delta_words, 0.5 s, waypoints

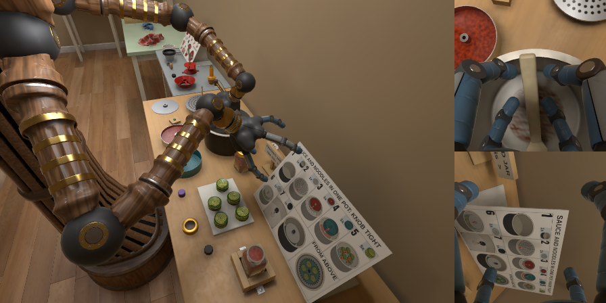R 177 548 589, 76 64 8, 56 -59 -58, 187, tips 0 -104 179, 103 0 179, 0 103 179, -103 0 179. L -30 677 967, -42 84 34, 6 -34 94, 60, tips 0 40 179, 40 0 179, 0 -40 179, -40 0 179. Base. Camera 804, 2 69 73, 100 -3 0

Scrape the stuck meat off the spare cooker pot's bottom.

R right 0 open 1t500500501i500500500m500500500r500500500 L right 0 tipaway 0 close 29t500483500i485500500m500515500r515500500 B500500500
